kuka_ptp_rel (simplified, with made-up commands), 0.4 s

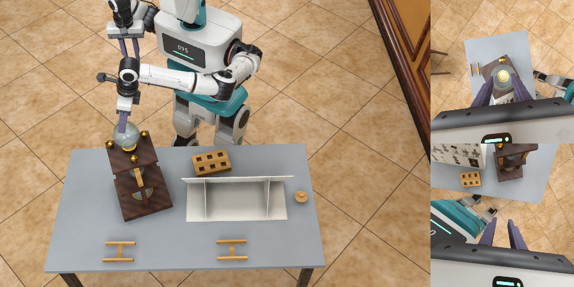R joints 145 39 -99 113 -41 98 40, 291 -140 506, 0 0 -100, 56 -83 0, 32. L joints 113 14 -84 64 -73 94 -2, 547 23 478, 14 -21 -97, -83 -56 0, 49. Torso joints 398. Base. Camera 1207 873 1655, -51 -35 -79, -55 84 -2

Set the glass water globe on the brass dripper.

L: PTP_REL {A1 -0.74, A2 0.51, A3 -0.28, A4 1.18, A5 -0.38, A6 -0.84, A7 0.39}
L: GRIP(39.3)
